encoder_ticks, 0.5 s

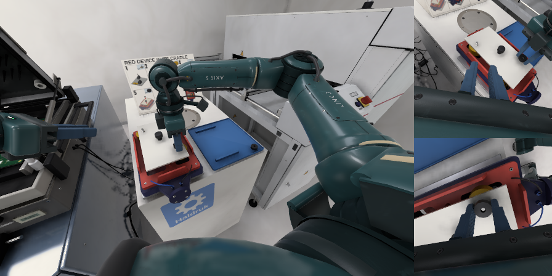R joints 103 32 -94 102 -78 90 168, 440 -102 124, 0 0 -100, -99 14 0, 28. L joints 97 62 -82 125 -95 45 20, 468 102 227, 53 -65 -55, -77 -64 1, 20. Torso joints 380. Base. Head -27 40. Camera 105 -38 427, 68 -34 -65, -45 -89 0
3224,2411,973,3208,1156,3076,3957,28,3150,2752,1117,3470,965,2561,2274,20,380,0,0,2048,1744,2507

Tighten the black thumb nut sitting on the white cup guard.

3192,2412,1016,3205,1137,3106,3359,43,3150,2752,1117,3470,965,2560,2274,20,380,0,0,2048,1744,2507
